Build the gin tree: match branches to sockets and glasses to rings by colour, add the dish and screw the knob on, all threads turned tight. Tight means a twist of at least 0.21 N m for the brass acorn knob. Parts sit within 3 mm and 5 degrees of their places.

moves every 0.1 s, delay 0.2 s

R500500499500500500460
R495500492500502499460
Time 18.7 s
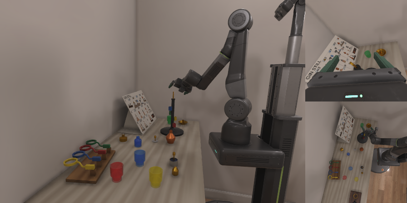C509 R542531564474541587592538510110e608436488

R489501481499506498460
R482502471497509497500
R479504464496510497500
R478504460496511496460
R476504456496513496465
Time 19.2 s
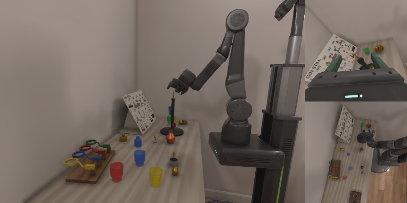C509 R536531555483545588593536500080e603436488

R475505454495514496500
R474506454494513497500
R474507454494513497500
R474509454494514497500
R473511455494514498500
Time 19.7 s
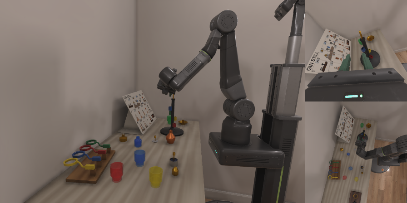C509 R522534531507553584592528474035e585440481

R472512456493513499500
R472514457493513499500
R473515458493514500500
R472517458493514500500
R472519458493513501500
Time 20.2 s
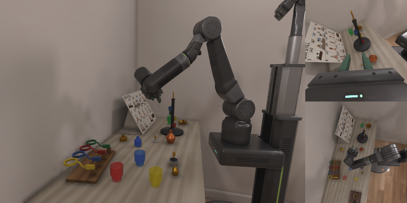C509 R505541506530562573583520448035e563449471

R472520459493513502500
R471520459492513502500
R471521459492514503500
R471521459492514504500
R471520459491514505500
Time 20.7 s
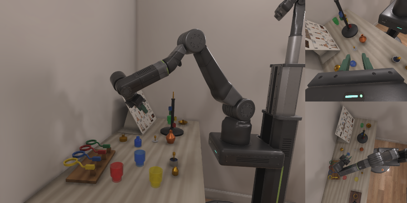C509 R488552483544572554566514426035e544464462

R470520458491514506500
R470519457492514508500
R470519457492514509500
R469518457491515510500
R468517456491515512500
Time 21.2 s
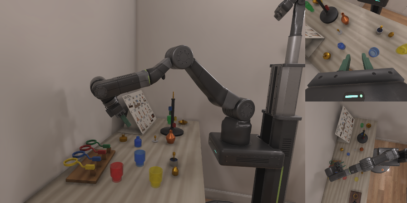C509 R470564459547583530543508410035e530482455

R468517456493515514500
R468516456494516515500
R468515456494516516500
R467515457495515517500
R470513461497514515500
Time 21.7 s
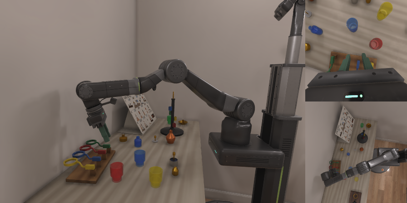C509 R452574435530595507514503401035e523497449

R476510470498511512500
R484506481499507509500
R493502493500504505500
hold
hold
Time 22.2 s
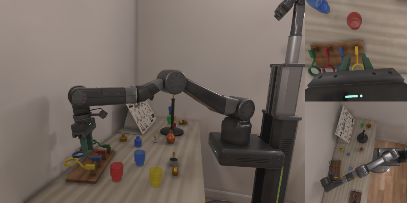C509 R438580419510599500494500400035e521507442

R501498501
R501503501
R501513501
R501522501
R501527501
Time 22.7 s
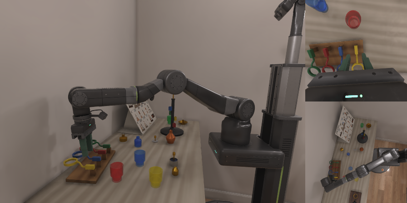C509 R438581419509600500494501400035e522508442

R501527501
R501523501
R501516501
R501508501
hold
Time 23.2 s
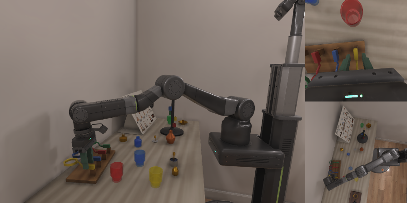C509 R438595419510600500494501400035e520513441

hold
R501498501500499501464
hold
hold
hold
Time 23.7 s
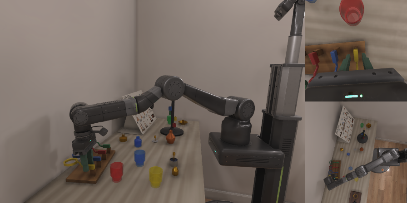C509 R438596419509600500494501400035e520514441

hold
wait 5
R502499501
hold
hold
R502485501
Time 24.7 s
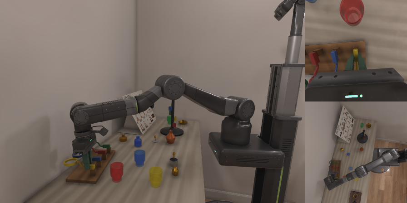C509 R438596419509600500494501400012e520513441

R503471503
R508465514499499500500
R515468528500497500500
R520474538500495500500
R523481543500494500500
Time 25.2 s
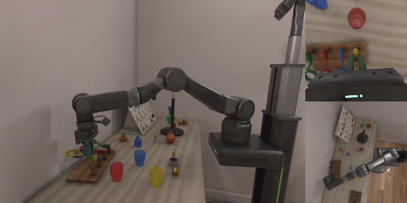C509 R441585423509600500496500400012e522505443

R525486546500494500500
R526487547500494500500
R526488546500494500500
R526488546501494500500
R526488547501494500500
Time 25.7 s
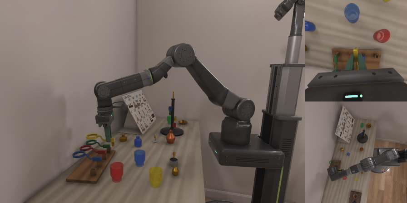C509 R454576446508600500507500400012e532480455

R526487546500494500500
R527487546500494500500
R527487546500494500500
R527487545500494500500
R527488545500494500500
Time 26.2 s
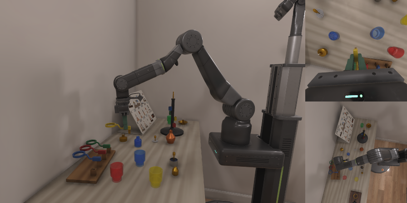C509 R469570471508600501519500402012e543464468

R528488545501494501500
R528487545501494500500
R528486544500494500500
R528487544500494500500
R528486545500494500500
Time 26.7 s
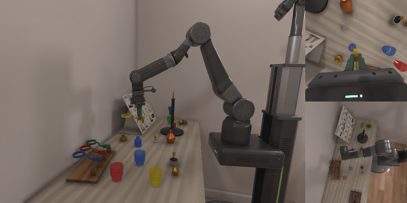C509 R485563496507600502530500405012e555453480

R527486545500494500500
R527486544501494500500
R527486544501495500500
R527486543500495500500
R527486543500494500500
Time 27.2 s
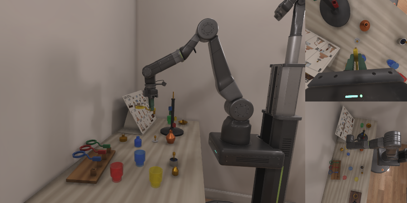C509 R501556520506600503541500409012e568446490

R527486543501494500500
R527488541501495500500
R526490539500495500500
R525492536500495500500
R521497528
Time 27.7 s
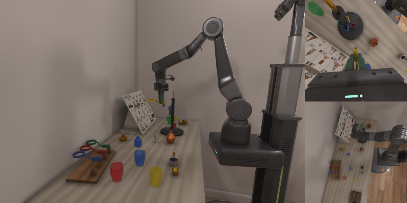C509 R516549543505600503550500414012e578443497

R517501519501498500500
R510502509
hold
hold
R500499499
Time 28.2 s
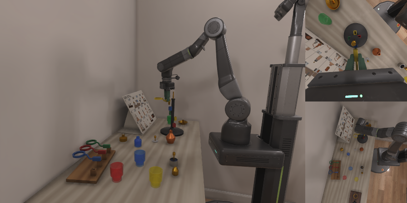C509 R525549554505600503554500416012e582442501

R501500500
R504503502
R507506503499500501500
R506508503
R504509502
R502511501
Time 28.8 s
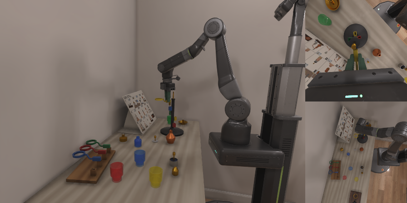C509 R527551555505600503554500416012e582442502

R501513500
R500512499
R500509499
R500505499
hold
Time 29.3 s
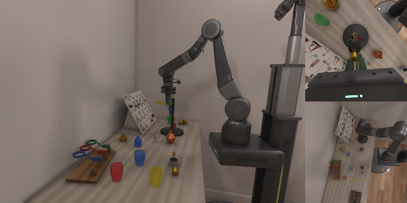C509 R527557556505600503554500416012e579443504

hold
R500502499500500501518
hold
hold
hold
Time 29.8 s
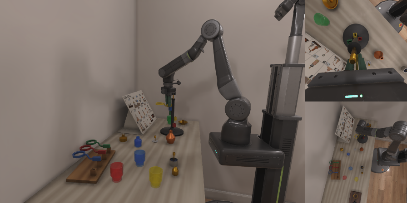C509 R527558556504600503554501416012e579443504

hold
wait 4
R501499499
R501499498
hold
hold
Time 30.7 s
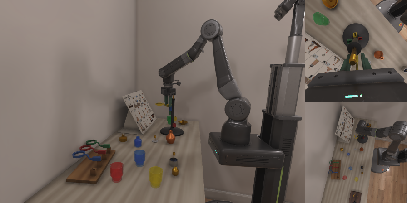C509 R527559556504600503554500416030e579443504

hold
R498485497
R496472496501500498506
R498471497508500488500
R500478499515500477500
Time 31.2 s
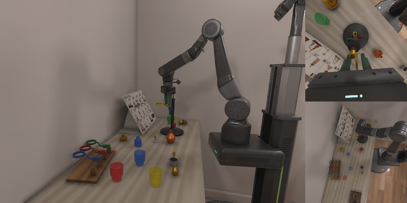C509 R527554555504600503554500416030e580443503

R501488501519500473500
R504496503519500473500
R506499503518500474500
R505498503518500475500
R504497502515500479500
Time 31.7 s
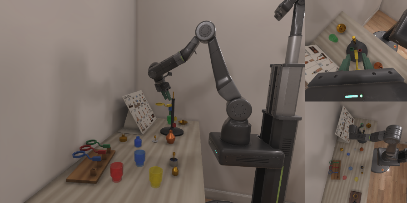C509 R527546556545584529554500416036e570446500

R503497500511500485500
R503498500506500492500
hold
hold
R501499499
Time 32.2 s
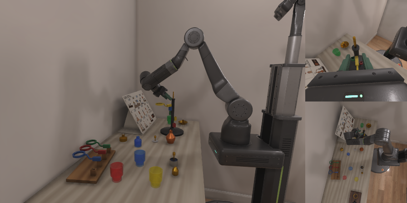C509 R528545556567560543554500416036e555454500

R501501500
R504511501
R506522503499500500500
R506525503
R505522503
R504512501
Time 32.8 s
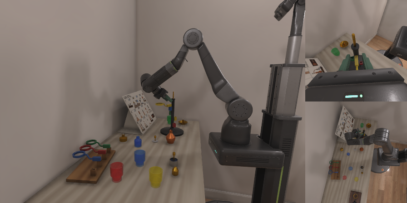C509 R530550557567561543554500416036e553456501

hold
R501500499
R501500500500500501464
hold
R501499499500500500500
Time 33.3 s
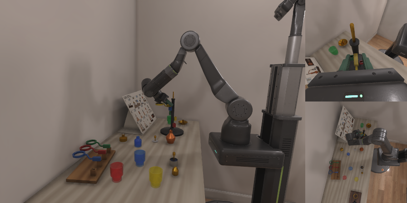C509 R531557558567561543554500416036e551458502

hold
hold
hold
hold
hold
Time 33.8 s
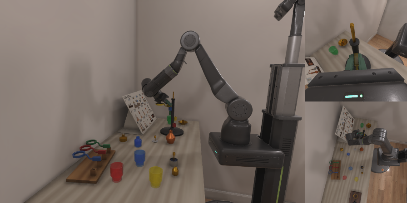C509 R531557558567561543554500416012e551458502

R501486500
R501473497500501500500
R499474481500508500500
R496484464500516500500
R494497453500521500500
R494507448500524500500
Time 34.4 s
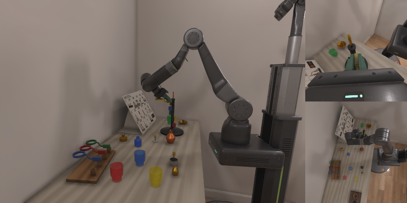C509 R531548555568561539550500413012e554455500

R494512445500526500500
R494514445500527500500
R498513448500529500500
R503511453499530501500
R510508462499531501500
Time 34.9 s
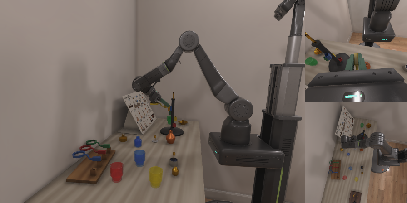C509 R526553524579561503503501400012e547459495

R516506471500531500500
R522503481500531500500
R527499489500531501500
R532496498500531501500
R535494505500531500500
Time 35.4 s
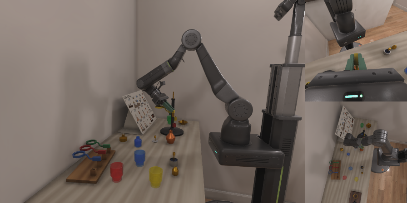C509 R533556508567562459448500415012e552457499

R534494511500531500500
R532495515501530500500
R526497519501529500500
R520499523500529500500
R513501527500529500500
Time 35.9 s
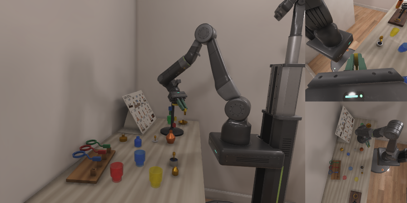C509 R551554512532562429409500458012e572447509

R508503530501530500500
R502506534501530500500
R497508537501529500500
R491510540501529500500
R486511542501530500500
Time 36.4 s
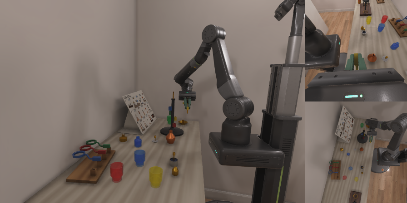C509 R556556529488562423401500515012e586445519

R484512544500530500500
R483513545500530500500
R481514543501529500500
R481515539501527500500
R482514527501521500500
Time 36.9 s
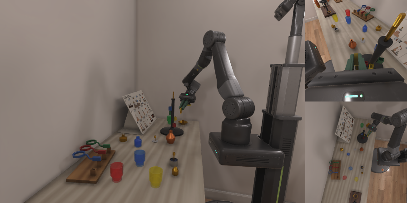C509 R548562554449562441425500566012e591450533

R485512514501513500500
R491507504501506500500
hold
hold
hold
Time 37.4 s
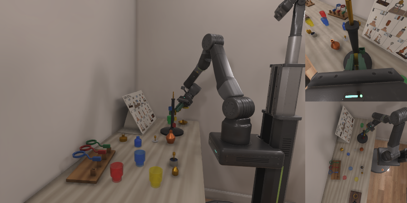C509 R541569565435563458446500584012e591453538

hold
R500499498
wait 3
R499504498500501500500
R498509498500502500500
R499513498
